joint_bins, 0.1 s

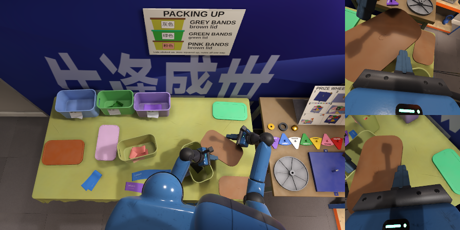R joints -10 23 86 48 -98 107, 550 33 942, -5 74 -68, 100 7 1, 0. L joints -2 -17 131 41 -84 129, 396 62 939, 38 -66 -65, -87 -50 1, 0. Torso joints 682. Base. Camera 48 165 2247, 34 16 -93, 43 -90 0

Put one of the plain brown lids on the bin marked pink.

128 128 128 128 128 128 1 128 128 128 128 128 128 0 128 128 128 130
